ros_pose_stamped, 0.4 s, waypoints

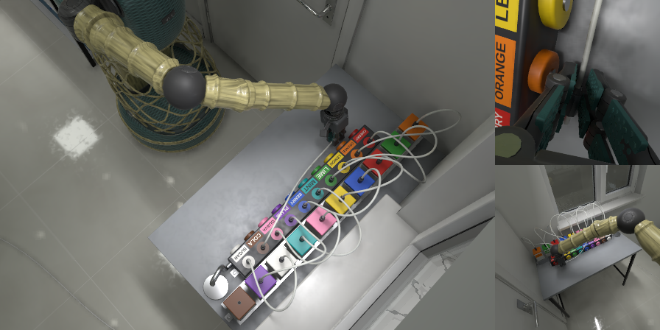R 891 101 37, 24 -2 -97, -97 9 -24, 14. Base. Camera 1115 -548 1630, -23 22 -95, 74 67 -2
pose: {position: {x: 0.8910, y: 0.1011, z: 0.0366}, orientation: {x: -0.667, y: 0.735, z: -0.090, w: 0.083}}
gripper: {position: 0.0143}
base: {forward: 0.0000, left: 0.0000, turn_left: 0.000}

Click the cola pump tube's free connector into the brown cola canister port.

pose: {position: {x: 0.8619, y: -0.0243, z: 0.1235}, orientation: {x: -0.802, y: 0.579, z: -0.146, w: -0.002}}
gripper: {position: 0.0001}
base: {forward: 0.0001, left: 0.0000, turn_left: 0.001}
